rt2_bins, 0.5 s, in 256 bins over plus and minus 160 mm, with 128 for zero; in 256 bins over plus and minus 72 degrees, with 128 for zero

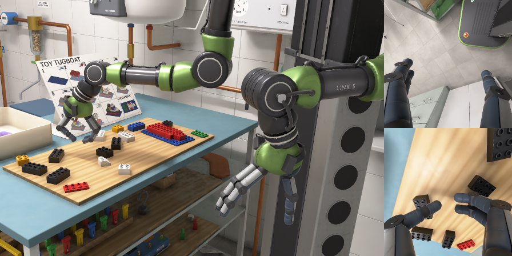R 461 -415 58, -1 0 -100, -96 28 0, 21, tips 0 -20 129, 12 18 130, -12 18 130. L 149 222 140, 28 0 -96, -96 0 -28, 126, tips 0 75 145, 12 -74 147, -12 -74 147. Base. Camera 470 819 529, -28 -90 -32, -96 28 5

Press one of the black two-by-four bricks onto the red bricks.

0 163 136 128 128 129 130 213 128 128 128 128 128 128 128 128 128 128 128 128 128 128 128 0 128 128 128 128 128 128 128 128 128 128 128 128
